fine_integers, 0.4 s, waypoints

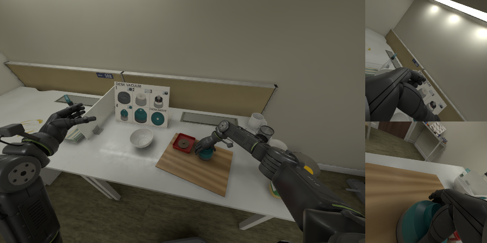R 548 -192 52, 0 0 -100, -8 100 0, 81, tips 13 -18 100, 18 99 99, 3 95 102, -11 96 99, -23 91 83. L 477 254 458, 67 -73 -11, -73 -68 4, 81, tips 13 10 103, 18 -89 104, 3 -89 105, -11 -90 102, -24 -88 86. Base. Camera 136 -9 718, 71 -8 -69, -11 -99 0
54762,-19239,5170,-1303,31353,-3,8060,1284,-1779,9967,1789,9909,9851,342,9485,10246,-1051,9631,9892,-2330,9100,8322,47698,25351,45843,18445,-7647,16167,8060,1261,1030,10331,1775,-8899,10427,332,-8948,10526,-1057,-9013,10209,-2366,-8787,8574,0,0,0

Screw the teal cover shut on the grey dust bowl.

54721,-19065,5117,-3208,31301,92,8060,1284,-2179,9767,1791,8572,10559,344,8280,10499,-1046,8336,10195,-2344,8438,8761,47658,25389,45858,18430,-7676,16186,8060,1261,1028,10332,1775,-8898,10427,332,-8947,10526,-1057,-9014,10208,-2366,-8787,8574,-7,11,7
